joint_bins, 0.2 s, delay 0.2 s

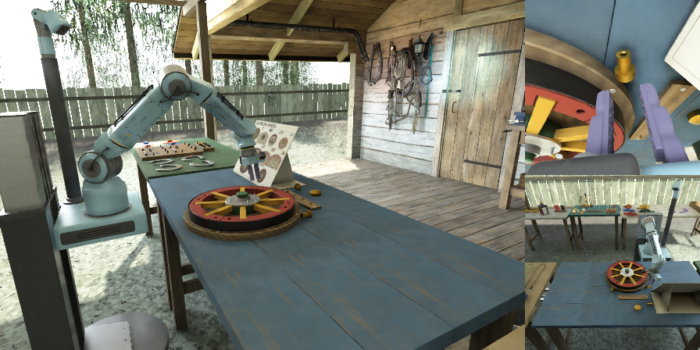R joints 32 42 34 97 -61 57 -103, 603 -126 76, 8 -19 -98, 92 39 0, 24. Torso joints 509. Base. Camera 94 -1268 413, 42 87 -25, 90 -44 -3

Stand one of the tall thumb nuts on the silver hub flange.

125 135 123 126 126 123 138 84 129 128 128 128
